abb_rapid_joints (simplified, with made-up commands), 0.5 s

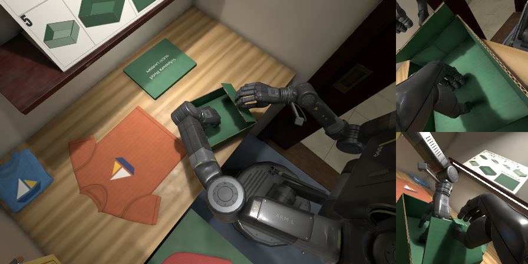R joints 3 2 -14 119 -145 46 152, 457 -14 142, 54 43 -72, 57 45 69, 20, tips 15 34 122, 21 67 124, 4 70 125, -12 72 122, -27 74 110. L joints 72 21 -90 51 119 -71 -92, 515 91 18, 1 0 -100, 37 93 0, 37, tips 14 -21 125, 21 -73 126, 4 -73 125, -13 -73 122, -27 -75 109. Torso joints 322. Base. Camera 368 413 857, 19 -31 -93, -76 -64 6
T_ROB_R: MoveAbsJ [2.5,1.6,-14.2,119.5,-144.7,45.8,151.9], v10, fine, tool0;
T_ROB_R: g_MoveTo 20.4;
T_ROB_R: Set_thumb [15.3,33.5,122.0];
T_ROB_R: Set_index [20.9,67.5,124.3];
T_ROB_R: Set_middle [3.7,70.3,124.8];
T_ROB_R: Set_ring [-12.2,72.2,121.5];
T_ROB_R: Set_little [-27.1,74.2,109.5];
T_ROB_L: MoveAbsJ [72.3,20.6,-90.2,51.1,119.0,-70.7,-92.1], v10, fine, tool0;
T_ROB_L: g_MoveTo 36.8;
T_ROB_L: Set_thumb [13.8,-21.3,125.1];
T_ROB_L: Set_index [20.9,-73.4,125.9];
T_ROB_L: Set_middle [3.7,-72.8,125.2];
T_ROB_L: Set_ring [-12.7,-73.0,121.9];
T_ROB_L: Set_little [-27.4,-74.6,108.8];
Set_torso [322.3];
Set_base [0.0,0.0,0.0];

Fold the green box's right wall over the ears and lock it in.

T_ROB_R: MoveAbsJ [1.4,3.9,-14.1,119.5,-143.0,44.3,151.7], v30, fine, tool0;
T_ROB_R: g_MoveTo 44.8;
T_ROB_R: Set_thumb [15.2,13.0,124.9];
T_ROB_R: Set_index [20.8,71.9,125.1];
T_ROB_R: Set_middle [3.8,71.8,125.4];
T_ROB_R: Set_ring [-12.2,73.2,121.5];
T_ROB_R: Set_little [-27.0,74.6,109.5];
T_ROB_L: MoveAbsJ [70.8,20.1,-90.3,49.4,119.0,-70.3,-93.6], v20, fine, tool0;
T_ROB_L: g_MoveTo 43.3;
T_ROB_L: Set_thumb [18.3,-15.9,125.6];
T_ROB_L: Set_index [20.9,-75.8,126.0];
T_ROB_L: Set_middle [4.0,-72.7,125.3];
T_ROB_L: Set_ring [-12.7,-72.4,121.5];
T_ROB_L: Set_little [-27.5,-74.7,108.8];
